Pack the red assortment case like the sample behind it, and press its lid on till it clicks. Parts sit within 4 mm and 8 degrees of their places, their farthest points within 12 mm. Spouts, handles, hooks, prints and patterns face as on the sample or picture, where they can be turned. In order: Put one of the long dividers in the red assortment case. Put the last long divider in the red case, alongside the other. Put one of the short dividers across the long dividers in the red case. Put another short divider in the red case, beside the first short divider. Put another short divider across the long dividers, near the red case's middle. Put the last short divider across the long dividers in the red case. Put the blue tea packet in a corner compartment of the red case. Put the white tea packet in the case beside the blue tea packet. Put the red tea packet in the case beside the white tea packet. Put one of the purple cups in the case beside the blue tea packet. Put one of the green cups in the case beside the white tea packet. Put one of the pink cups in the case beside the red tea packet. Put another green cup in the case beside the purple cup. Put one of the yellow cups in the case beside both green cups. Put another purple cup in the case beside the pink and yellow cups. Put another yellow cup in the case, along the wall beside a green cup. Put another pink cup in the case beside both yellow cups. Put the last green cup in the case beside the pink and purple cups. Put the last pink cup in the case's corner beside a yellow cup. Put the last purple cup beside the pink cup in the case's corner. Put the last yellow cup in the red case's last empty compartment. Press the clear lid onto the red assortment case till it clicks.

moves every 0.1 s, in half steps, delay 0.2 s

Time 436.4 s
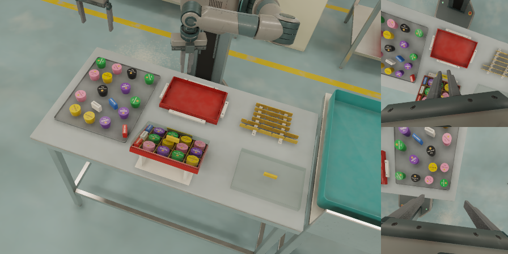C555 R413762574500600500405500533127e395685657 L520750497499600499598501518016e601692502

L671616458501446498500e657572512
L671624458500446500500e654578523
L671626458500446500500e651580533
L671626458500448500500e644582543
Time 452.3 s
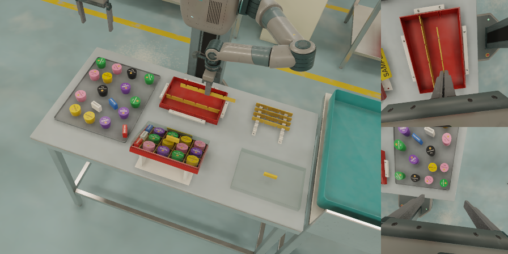C555 R413762574500600500405500533127e395686657 L543804518501600500531500595002e626717498

L468510518
hold
hold
hold
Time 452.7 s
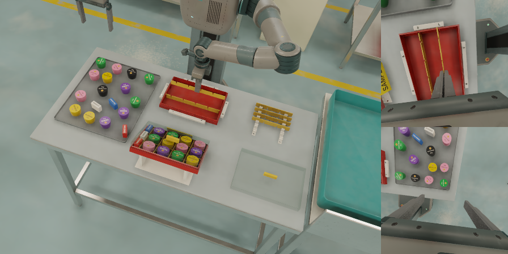C555 R413762574500600500405500533127e395686657 L534806523500600500531500595002e612719495

L502500501
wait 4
L504498501
hold
hold
hold
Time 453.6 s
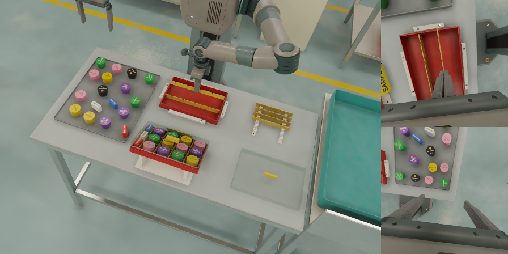C555 R413762574500600500405500533127e395686657 L533807524500600500531500595002e611719495

L503504502
L503512502
L504526501
L503536500
